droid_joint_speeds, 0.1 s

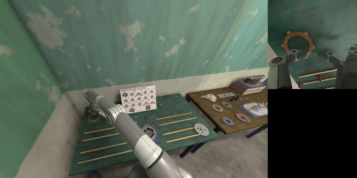R joints -43 76 8 34 -32 83 120, 598 547 49, 0 0 -100, -10 -99 0, 32, tips 0 -29 158, 30 123 159, 0 26 160, -30 123 158. Torso joints 804. Base. Camera 26 159 864, 78 2 -63, 3 -100 0

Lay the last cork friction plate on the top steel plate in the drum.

[-0.01, 0.16, -0.01, -0.08, 0.03, -0.10, 0.03, 0.79, 0.000, 0.000, 0.000, 0.000, 0.000, 0.000, 0.000, 0.000, 0.000, 0.000, 0.000, 0.000, 0.000, 0.000, 0.000, 0.00]
